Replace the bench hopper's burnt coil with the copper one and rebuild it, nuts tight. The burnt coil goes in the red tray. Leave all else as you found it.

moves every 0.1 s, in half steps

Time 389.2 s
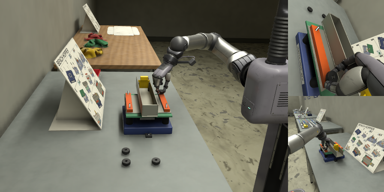C523 R521603518502600501417502445010t512524604i513556605m505536554r492534549e586565589

R501498497501642502500t502510497i501486496m500501498r500501498
R499498498501646502500t503515496i502481494e441410450
R499498498501650504500t503514496i503481494r500501499
R499498498501654504500
R499498498503656503500i503483495
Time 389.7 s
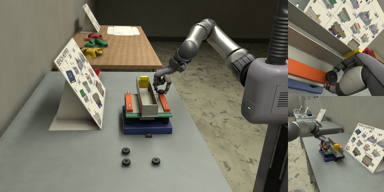C523 R520603518501600498411502546010t513523604i513556606m505537553r492535547e575548578

R499498498504656501500
R501498497504656501500
R501498497504638501500e454442387
R501496497504592501500t502514496i501485495r500501499
R501496497
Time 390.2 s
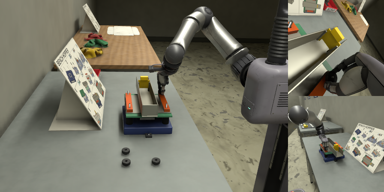C523 R520603518500600499484501599011t513523604i513556605m505537553r492536547e562533555

hold
Rt502513496i502486495
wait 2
Rt502517495i503483495
Rt503522492i504478492
R503496497t503524492i504477491
Rt503522492
Rt503521493i503479492
Rt502519494i503481493
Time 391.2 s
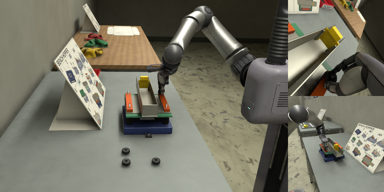C523 R521603518500600500487500599010t513523604i513555605m505537553r492536546e562532553

Rt502517495i502482494
Rt501516495i501483494
Rt501513496i501486496
R501498497500492500500t500506499i501494499
R501498497500480500500t500499500i501500500
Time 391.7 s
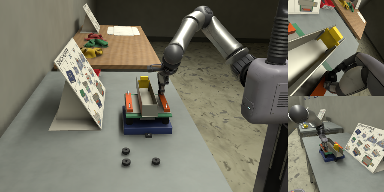C523 R520603518500600500485500599011t513523604i512556606m505537553r492536546e562532553

R503494497500442500500t500498500i501501500
R506490498500400500500t500497500i501502500e546512569
R508484499498366501500t500496500i501503500e568532604
R510478499498350501500t499496500i500504500m500499504r500499503e582560627
R509482497500346500500i500503499m500499506r500498505e577606637
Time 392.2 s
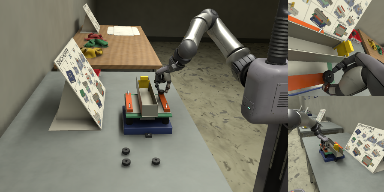C523 R522600518501600499419502559018t513518604i513561606m505537555r492536548e572536568

R505488496501344502500m500499506r500498506e574638627
R501496497501348502500m500500505r500498505e566650604
R500498500501350504500i499500500m500500504r500499504
R500498500499352504500
R500498500499356503500
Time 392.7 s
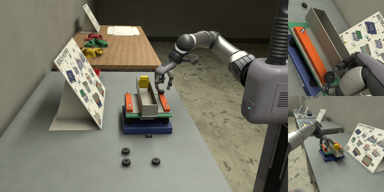C523 R522599518502600500411502455019t513517604i513562605m505536562r492534555e585563589

R497498499499358503500r500500501
R497498499499358503500
R497498499499356503500
R499498498498352501500
R499500496498348501500
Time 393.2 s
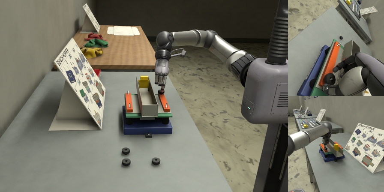C523 R522600519501600502493502400019t513517604i512562605m505536562r492533555e581561587

R496506495496346501500
R494512494496344499500
R494516494497344499500
R496514493497362499500
R498508494497408499500
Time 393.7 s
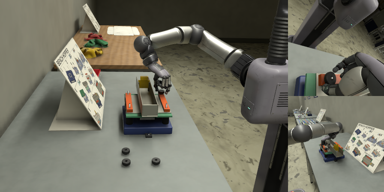C523 R521602518500600501580500440019t513517604i512562605m505536562r492533555e560553571

hold
hold
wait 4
R502500499
hold
R500500500
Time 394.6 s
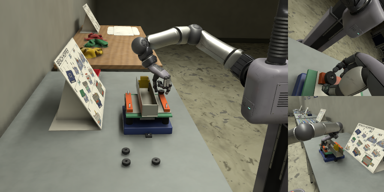C523 R521603518500600500590500456019t513517604i512562605m505536562r492533555e557553568

hold
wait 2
R501500497501502502500t500505500i500496500
R501500497501506502500
R502498499500514500500t500505500i500496500
R502498499500526500500t500504500i500496500
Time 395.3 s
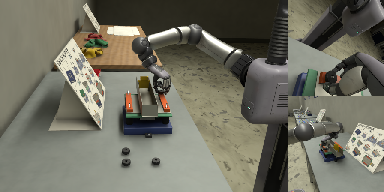C523 R520603518500600500589500455014t513521604i513559605m505536562r492533555e558553568

R504498499500564500500t500499500i500496500
R504498499502606499500t502514496i502487496r500500499e561520562
R504498501500638500500t504533485i505470486m500500498r500500498
R502498499500650500500t507544474i508461475m500500497r500500497
R503498497498654501500t508541476i507463477
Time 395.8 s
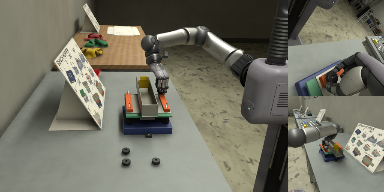C523 R521603519500600502536501407008t509525603i514555605m505536560r492534554e570557580

R503496497498654501500t510539478m500500497r500500498
R501496496498648501500t511536481i506465480m500500497r500500498
R501496496498642501500t511532485i505469485r500500498e559544533
R501498496499636503500t511527489i504474489m500500497r500500498
R501496496499636503500t510522492i503479492r500500498e513510506
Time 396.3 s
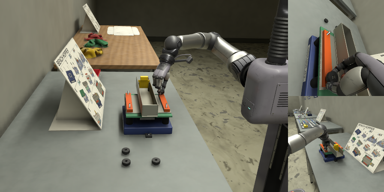C523 R521603518502600501436502423008t509525604i513556605m505536556r492534551e586565589

R501496496501638502500t508516495i502485495m500500498r500500498e485484492
R501498496501642502500t506513497i502488497m500501498r500501498
R501498496501646504500
R499496496501650504500t505517494i503482494
R499496496503654503500t504517494m500501499r500501499
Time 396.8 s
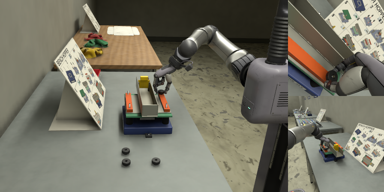C523 R521603518502600499401502514010t513525604i513557605m505537553r492534548e578553583

R499498496503656503500i503481493
R499498498505656503500t504521492i503477492
R499498498504656501500t504526489i504474489r500501499
R501496497504638501500t504527489i505473489e451450392
R501496497504592501500i505475490
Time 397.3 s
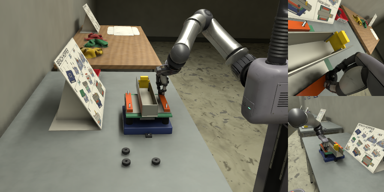C523 R521603518501600498468502595010t513524604i513556605m505538552r492536547e563535559

Rt504525490
Rt504523491i504478492
Rt503515495i503486496
Rt501508498i501493498
hold
Rt501508498
R501498497500496500500t501505499i501495499
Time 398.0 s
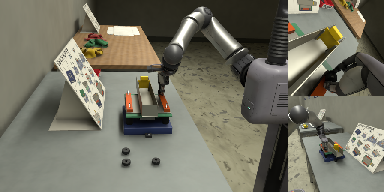C523 R521603518500600500487500599011t514523604i512557605m505538552r492536547e562533554

R501498497500486500500t501501500i501499500
R501496497500462500500t500499500i500501500
R504492499500420500500t500498500i500502500
R506486500500382500500t500497500i500503500e556522587
R508482499500358500500t500496500i500503500e573548617
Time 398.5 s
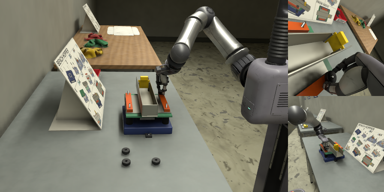C523 R521602518501600499451501587015t514521605i513559605m505538552r492536547e567534561

R508480499498348501500t500495500m500500501r500500501e581580631
R508486497499344503500t499497500i500501500m500499505r500499504e583616630
R505492496501346502500m500498506r500499505e574644616
R503498497501348502500m500499506
R500500500501352502500m500500505r500499504
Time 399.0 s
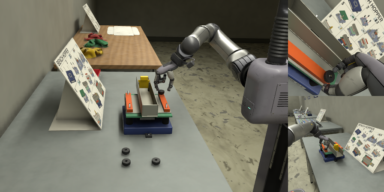C523 R522600518502600500400502496019t513517605i513562605m505536558r492535551e582556586

R498498501499354503500r500499504
R498498501499356503500
R497498499499358503500m500500502
R497498499499358503500r500500501
R499498498499356503500m500500501
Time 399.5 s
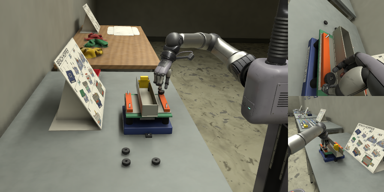C523 R522600519502600501453502412019t513517605i513562605m505536562r492534555e584565589

R499498496496350501500
R496502495496346501500
R494510494496344501500
R494514494498344501500
R494516496497348499500
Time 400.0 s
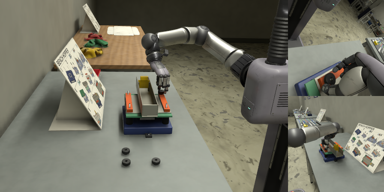C523 R521601519500600501547501412019t513517605i513562605m505536562r492534555e566555576

R496510495497384499500
R499506496497434499500
R501502497500474500500
hold
hold
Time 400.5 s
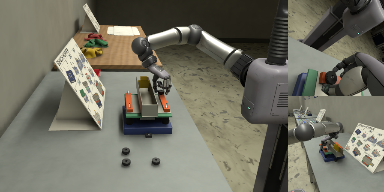C523 R521603518500600500590500456019t513517605i513562605m505536562r492534555e557553568

hold
R501498497500504500500t500506500i500495500
R502498499500506500500
R502498499500512500500i500495500
R502498499500524500500t500501500i500499500
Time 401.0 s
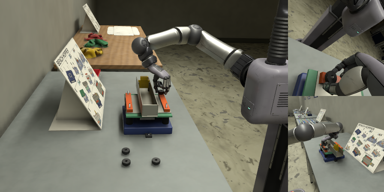C523 R520603518500600500589500454013t513521605i513557605m505536562r492534555e558553568

R502498499500560500500t501514496i502487496m500500499r500500499e532514538
R502498499500596500500t503530488i504472488m500500497r500500497
R503498501500622500500t506540478i507464479
R504498499500632500500t507537480m500500497
R503498497500636500500t509537480i505464479m500500497r500500498
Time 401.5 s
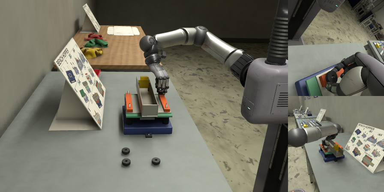C523 R520603519500600501543501410008t509525604i514555605m505536559r492534553e569557579

R503498497500638500500t509534483i505466482r500500498
R503498497498638501500t509531486i505470486m500500497r500500498e585548552
R503498495498638501500t509525490i504475490r500500498
R501498496499638503500t508520493i502480493m500500497r500500498
R501498496499636503500t507515495i503485495r500500498
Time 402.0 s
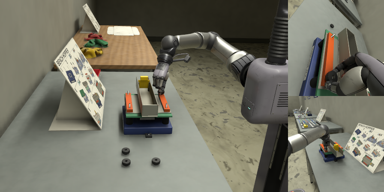C523 R521603518501600501448502415009t511524604i512556605m505537555r492534550e585564589

R501498496499636503500t505511497i502489497m500500498r500501498e507500502
R501498496499638503500t504509498i501490498m500501498
R501498496501640502500t505512497i502487496m500501499e457432466
R501496497501632504500t505518494i503480493r500501499
R499496498501594504500t506520493i504479492
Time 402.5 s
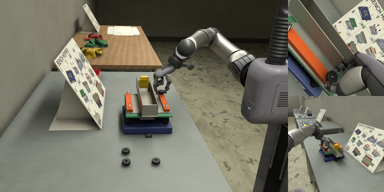C523 R521603518502600499400502496010t511524604i513556605m505537553r492535548e581556585

R499496498501552504500t507522492i504477491
Rt508524490i504475490
R501498497t509528488i502472487
Rt510531485i503469484
Rt509531486i505471487
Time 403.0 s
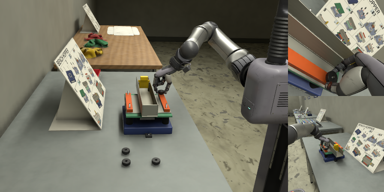C523 R521603518500600499402500519009t510524604i513555605m505537553r492536547e578551582

Rt509528488i504474488
R501498497500516500500t510533484i506468484
R501498497500544500500t510533483
R501498497500572500500
R501498497502588499500t510533484
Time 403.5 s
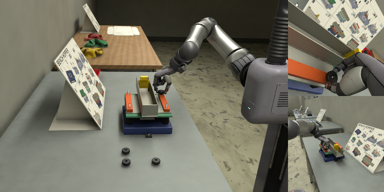C523 R520603518500600499410501543009t510525604i513556605m505537553r492536547e575546577

R501498497502592499500e448444425
R502498499502592499500t511532484i506469485
R501496497500576500500t512531486i506471487
R500496494501548502500t512529487i505473488
Rt513527488i505475489
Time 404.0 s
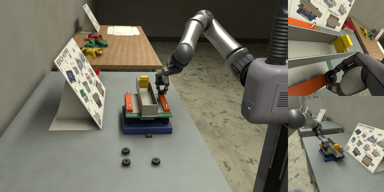C523 R521603519500600500444500583008t508525603i513555605m505537553r492536547e566537564

Rt514526489i504476490
R499498496t515525490
R499498496500502500500i504477491
Rt514526489i502474489
Rt514528487i503472487
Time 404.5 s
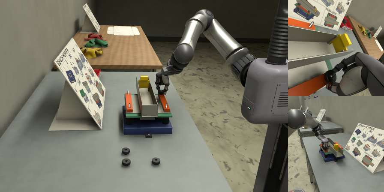C523 R521603519500600500445500584009t509525604i514555605m505537553r492536547e566537563

R499500498500500500500
hold
Rt515529487i505473488
R494498494
Rt511527488i505476489
Rt510526489
Rt506513496i502488496
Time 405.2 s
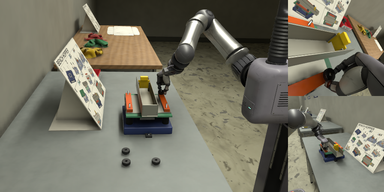C523 R522603519500600501446500584007t513526604i513554605m505537553r492536547e566537563

Rt500499500i500500501
Rt500499500i500501500
Rt501498500i500502500
Rt502497500i500502499
Rt502492500i500507500m500499503r500499502
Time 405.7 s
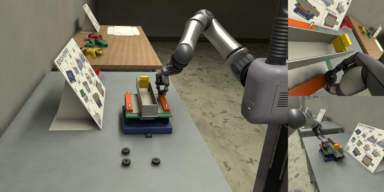C523 R521603518500600500446500584014t512521604i512558605m505537553r492536547e566536563

Rt502491500i501508500m500500505r500499504
Rt501494500i501506500m500500505r500499504
Rt500498500i500501500m500500505r500499505
Rm500500504r500499504
R501484497m500500504r500499504
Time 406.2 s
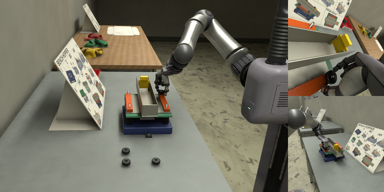C523 R521603519500600500445500584023t513515604i512564605m505537560r492534554e566537563

R501462496
R497444486500498500500
R498436473500492500500
R495448447500482500500e497478472
R493466414500470500500e480480452
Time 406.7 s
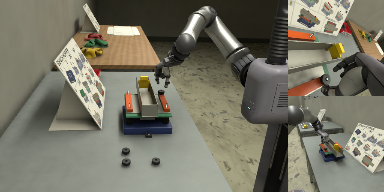C523 R520593513500600500440500580023t513515604i512564605m505537562r492533555e568533561

R487484386500460500500e465480434
R487494372500454500500e462482422
R487498365499452498500e462486418
R487500365498452501500e464492417
R487498365498452501500e466498416
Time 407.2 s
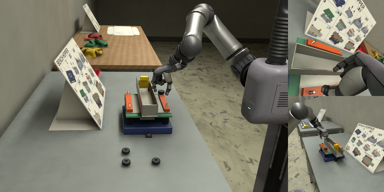C523 R517592487500600500418500557023t513515604i512564605m505537562r492533555e560529545

R487498365498452501500e468502416
R488500363500452500500e470506415
R486500363498452501500e472512416
R486500363498452501500e476516415
R487500365498452501500e479520418
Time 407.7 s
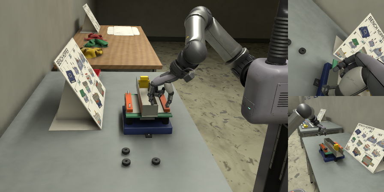C523 R514592459501600500403501526023t513515604i512564605m505537562r492533555e554531527

R487504372498452501500e480524422
R488514382498450501500e479530431
R489530398498450501500e477536444
R491550417498452501500e475540458
R494570439499452503500e475542475
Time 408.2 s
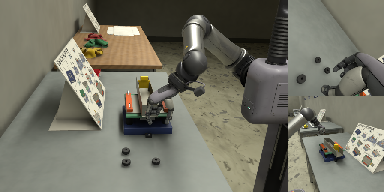C523 R512597436501600500400501491023t513515604i512564605m505537562r492533555e550537513

R495588460499454503500e471546489
R499590477498460501500e473544501
R499580490498468501500e477538506
R501556497500478500500
hold
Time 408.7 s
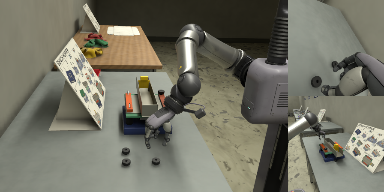C523 R512613432501600500406500467023t513515604i512564605m505537562r492533555e545545512

R502510499
hold
hold
R500502500
R502516499
R502534499
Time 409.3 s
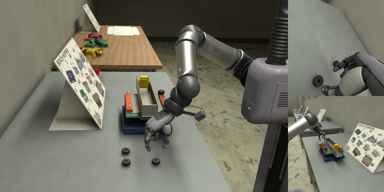C523 R512615432500600500406501466023t513515604i512564605m505537562r492533555e544546512

R503546497
R503550497
R502548499
R502542499e490524495
R503528501
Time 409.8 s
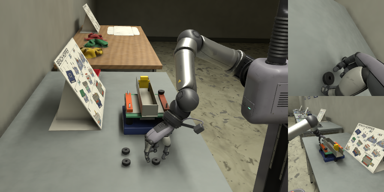C523 R512625432501600500406501466023t513515604i512564605m505537562r492533555e543550509

R502514499
R500504500
hold
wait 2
Rt500504500i500495500
hold
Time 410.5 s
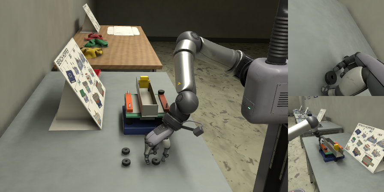C523 R512627432501600500406501466022t513515604i512563605m505537562r492533555e542552509

Rt500504500i500495500
Rt500503500i500495500
Rt500503500i500495500
Rt500503500i500495500
Rt499503500i500495500
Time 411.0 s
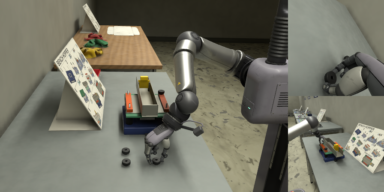C523 R512627432501600500406501466014t513520604i512556605m505537562r492533555e542552509

Rt500502500i501497499
Rt500507499i501493498m500500498r500501498
Rt501512497i502489496m500500497r500500497
R502486499t501513497
R502466499t502513497i502488497m500500497r500500498
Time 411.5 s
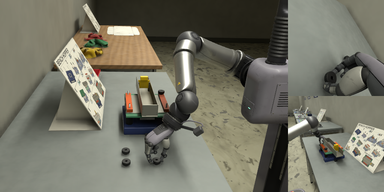C523 R512627432501600500406501466012t513521604i513554605m505537560r492534553e542551509

R502434499m500500497r500500498
R502402499r500500498
R504378505i501488496m500500497r500500498e520452529
R504368513e523450537
R506380525500492500500m500500498r500500498e518460549
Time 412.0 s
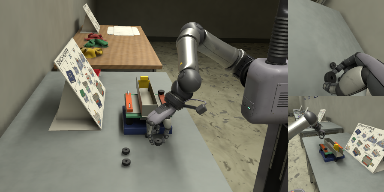C523 R512607433500600500406500466012t513521604i513554605m506537556r492534550e546543514

R508408531500482500500m500500498r500500498
R509440535500468500500
R508464531500460500500
R508478529500454500500m500501498r500501499
R508484529500452500500
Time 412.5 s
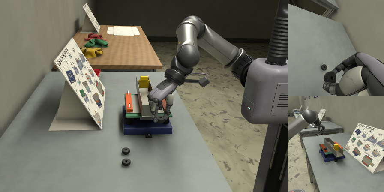C523 R513594439500600500415500447012t513521604i513554605m506537553r492534548e547540526

R506488532500450500500
R507490534500450500500e491532562
R508492535500450500500t501513497r499501499e490538560
R511494539500452500500
R511496540500452500500
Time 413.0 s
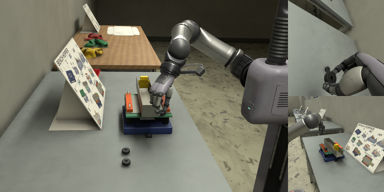C523 R515592446500600500437500422012t513521604i513554605m506538552r491535547e546546539

R511498540500452500500
R509500541500450500500
R509500541500450500500
R509500541500450500500
R510498543502450499500e496544533
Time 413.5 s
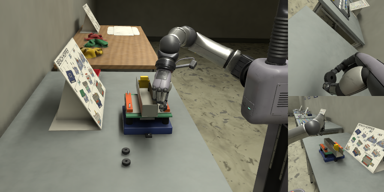C523 R517592455500600500468500405012t513521604i513554605m506538552r491536547e545553549

R512498542502450499500
R512498542500450500500
R509500541500450500500
R509500541500450500500
R509500541502450499500
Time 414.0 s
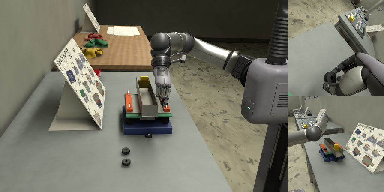C523 R519592465500600500507500400012t513521604i513554605m506538552r491536547e545561554

R511498540500452500500
R511498540500452500500
R511498540500452500500
R510500543502450499500e496520501
R509498541502450499500
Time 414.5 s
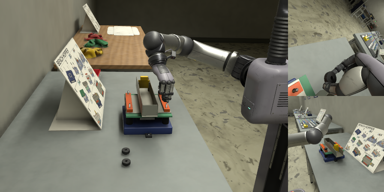C523 R521591474500600500541500409012t513521604i513554605m506538552r491536547e545564556

R511500540502450499500
R511498540500450500500
R511502539500450500500
R509504535500452500500
R508512529502452499500
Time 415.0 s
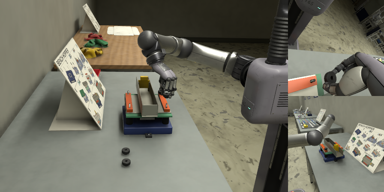C523 R522592483500600500571500430012t513521604i513554605m506538552r491536547e544567555

R507518521502452499500
R504522513502458499500
R504520505500466500500e491514484
R503516501500476500500e491514486
hold
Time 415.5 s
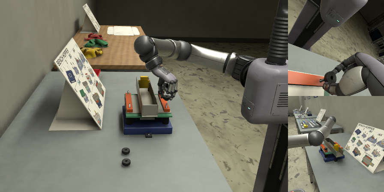C523 R523596486500600500588500453012t513521604i513554605m506538552r491536547e543569552

hold
hold
hold
R503502497
R504504494503500501500
R504508494
